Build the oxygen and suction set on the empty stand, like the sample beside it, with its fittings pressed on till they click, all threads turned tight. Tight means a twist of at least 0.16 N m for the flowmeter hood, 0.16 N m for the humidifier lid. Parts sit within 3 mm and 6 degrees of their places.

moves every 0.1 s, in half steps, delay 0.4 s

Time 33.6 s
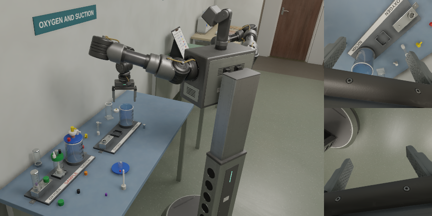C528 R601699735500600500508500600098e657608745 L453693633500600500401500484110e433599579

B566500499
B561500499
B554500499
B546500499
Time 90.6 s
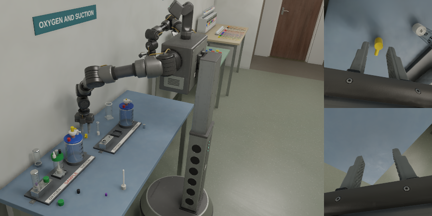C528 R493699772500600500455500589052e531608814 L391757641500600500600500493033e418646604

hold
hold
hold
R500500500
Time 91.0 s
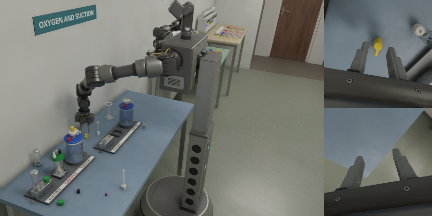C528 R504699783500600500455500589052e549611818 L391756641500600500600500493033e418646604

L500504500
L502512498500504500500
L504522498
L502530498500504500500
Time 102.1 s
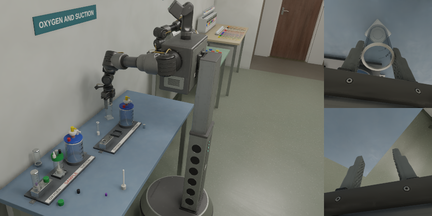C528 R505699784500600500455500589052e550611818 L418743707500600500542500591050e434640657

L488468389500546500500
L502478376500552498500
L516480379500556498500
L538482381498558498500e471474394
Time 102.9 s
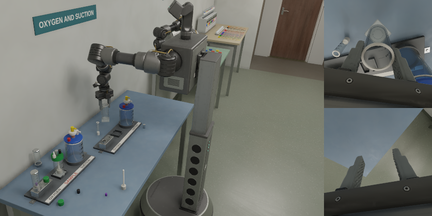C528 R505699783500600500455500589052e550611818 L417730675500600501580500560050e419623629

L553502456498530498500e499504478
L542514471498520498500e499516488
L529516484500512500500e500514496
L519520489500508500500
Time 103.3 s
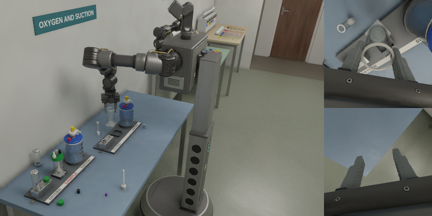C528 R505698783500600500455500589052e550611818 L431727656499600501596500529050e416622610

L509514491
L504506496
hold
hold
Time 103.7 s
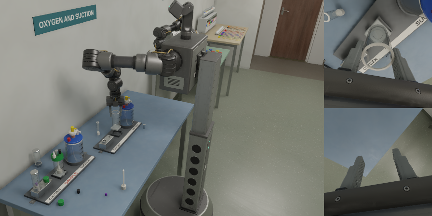C528 R505699784500600500455500589052e550611818 L439730651500600500599500515050e416624606

L504508502498500504500
L506516502497498508500
L508522501495498510500
L506520502497498510500e504526526
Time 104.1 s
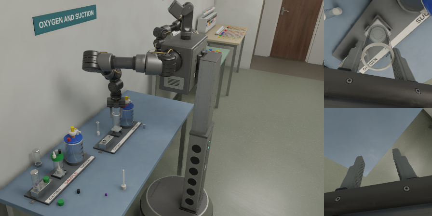C528 R505699784500600500455500589052e550611818 L439731650500600500599500514050e416626606

L504516502498498506500e505530512
L502510500e502524496
L504506500e502514500
L506502502e502506506
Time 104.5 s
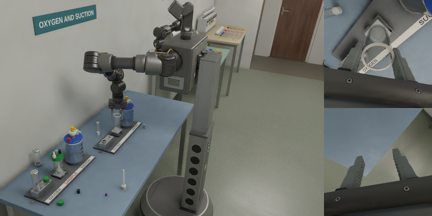C528 R505699784500600500455500589052e550611818 L440735650494600497599506515050e416628611

L508500503e502508506
L504500502e502506502
L500504500502500496500
L496508498503500492500
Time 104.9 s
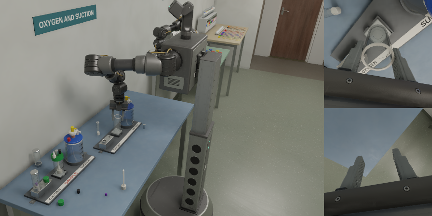C528 R505699783500600500455500589052e550611818 L441737650493600497598508516050e417633612

L494512496505500490500
L494514496505500490500
L494512496503500492500
L496510498
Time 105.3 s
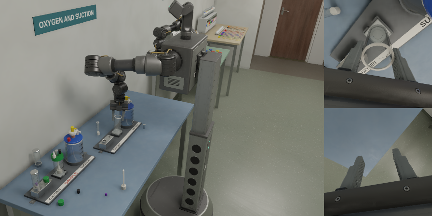C528 R505699784500600500455500589052e550611818 L441738651493600497598507516050e417634612

L498504500500500498500
hold
hold
hold
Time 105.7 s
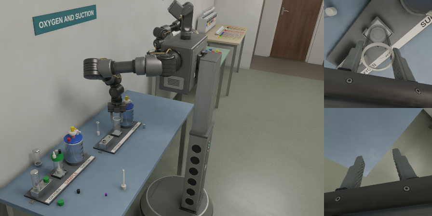C528 R505699783500600500455500589052e550611818 L440740650500600500599500516050e417636606

L500502498500500500510
hold
hold
L500500500
L500492500
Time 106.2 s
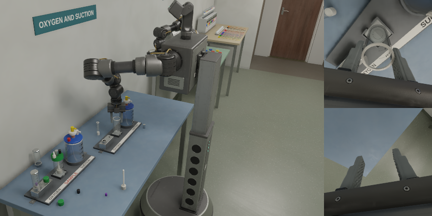C528 R505699784500600500455500589052e550611818 L440740650500600500599500516050e417636605

L500480500
L500468498
L500460498
L499454488500498500500
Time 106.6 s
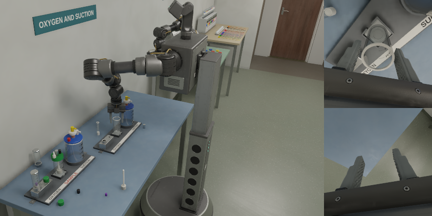C528 R505699784500600500455500589052e550611818 L440741650500600500599500516060e417636605

L496446474500496500500
L492452446500492500500
L486468411500486500500e507470401
L486488383500482500493e518482375
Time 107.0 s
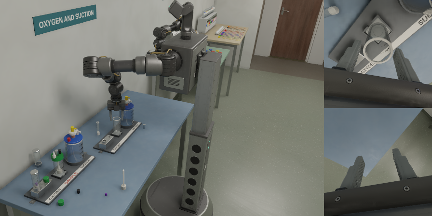C528 R505699784500600500455500589052e550611818 L440735650500600500599500516060e416632604

L489498366500480500500e534502349
L495502364500480498487e551518338
L499502360500478498500e567512333
L503500365500480500493e580504348
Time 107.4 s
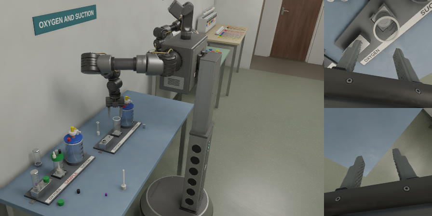C528 R505699784500600500455500589052e550611818 L438726640500600500598500521060e417625592

L511502365498480500500e596514351
L519502364498478500493
L523500362498476500500
L529502364500478502494
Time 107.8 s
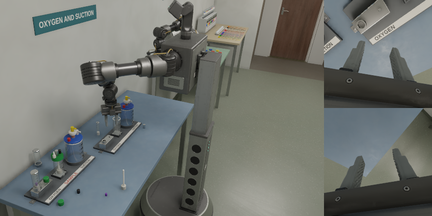C528 R505698783500600500455500589052e550611818 L437726612501600501593499535047e427626560

L533502367500478500500
L541502371500478500500
L545500371498478500500
L552502374498480500500e649508450
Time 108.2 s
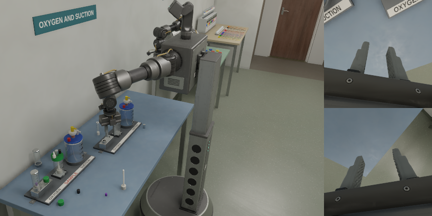C528 R505699784500600500455500589052e550611818 L440726585501600500587499549033e449628532

L556502376498480500500e646510464
L558508386500480500500
L557516394500482500500
L545524421498486500500
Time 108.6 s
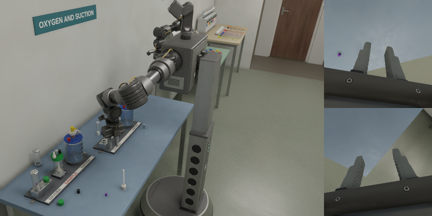C528 R505699784500600500455500589052e550611818 L448726558500600501578499562027e480628514

L529528450498490500500
L510524477e516512501
Le508508499
hold
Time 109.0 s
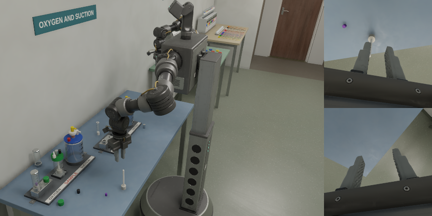C528 R505698783500600500455500589052e550611818 L460728534500600501569499572027e506629509

hold
hold
L502512500
L504524500
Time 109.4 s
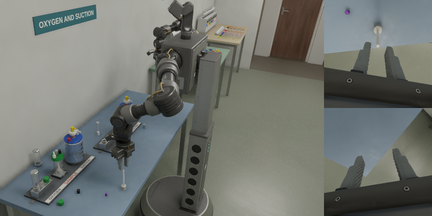C528 R505699784500600500455500589052e550611818 L464733527500600500566500575027e512631509

L502530498
L500526500
L500516500
hold
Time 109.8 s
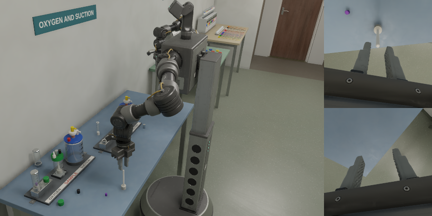C528 R505699784500600500455500589052e550611818 L464733527500600500566500575027e511630509

hold
L500500500500500500480
L500500500
hold
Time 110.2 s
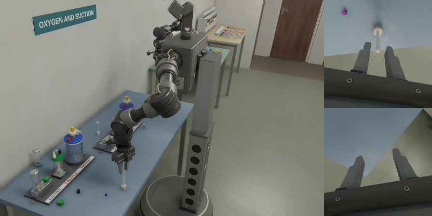C528 R505699783500600500455500589052e550611818 L464739527500600500566500575027e509632509

hold
hold
hold
L498486504
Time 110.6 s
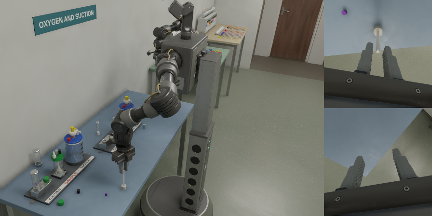C528 R505699784500600500455500589052e550611818 L464739527500600500566500575012e509632509

L491470509
L470452524e484496501
L449444544
L426450567
L412460586
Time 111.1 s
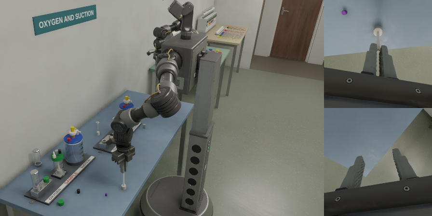C528 R505699784500600500455500589052e550611818 L464738527500600500566500575007e509631509

L406468599
L413468602
L423466605
L431464611
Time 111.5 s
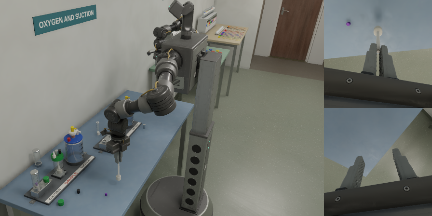C528 R505698783500600500455500589052e550611818 L455728535500600500566500575007e502630509

L444464616
L450464622
Re500502500 L460464625e391476579
L470464626e397472585
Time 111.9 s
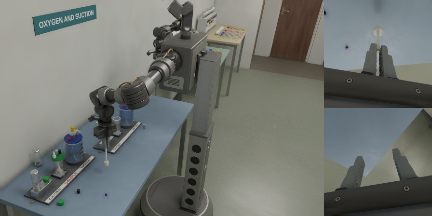C528 R505699784500600500455500589052e550611818 L437721556500600500566500575007e475627516

L485462627e404460595
L497462631e411458602
L509462630e419450612
L519466629e428444623
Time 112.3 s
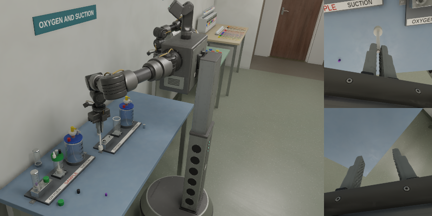C528 R505698784500600500455500589052e550611818 L426714580500600500566500575007e451624530

L529466628e438448626
L534468624e450462626
L542470617e462470623
L545476607e472474618
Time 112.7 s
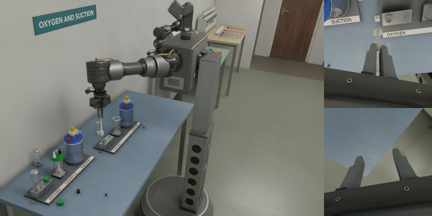C528 R505699784500600500455500589052e550611818 L425706606500600500566500575007e432616551

L542490587e481486602
L535500572e486496583
L525514548e490508559
L516520531
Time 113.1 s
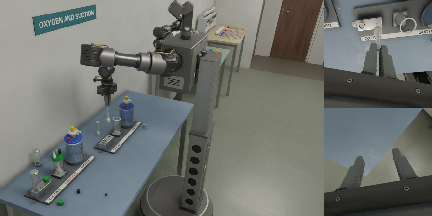C528 R505699784500600500455500589052e550611818 L431699632500600500566500575007e421607577

L511520517
L507516510
L502508506
hold
